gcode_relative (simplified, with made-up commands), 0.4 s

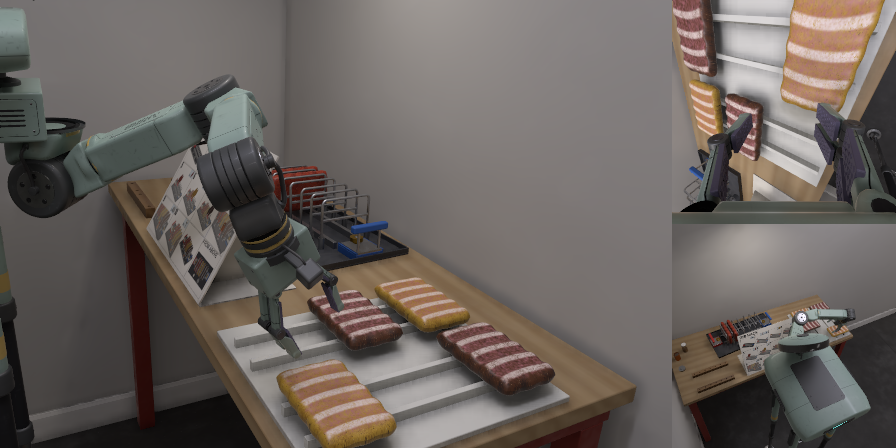R 518 -523 106, 45 10 -89, -87 -18 -46, 75. Base. Camera 218 -1184 505, 42 84 -34, 90 -43 5

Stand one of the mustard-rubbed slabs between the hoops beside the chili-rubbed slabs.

G91 G1 X-42.0 Y-69.9 Z-18.2 A0.4 B-2.3 C-8.2 S80.5
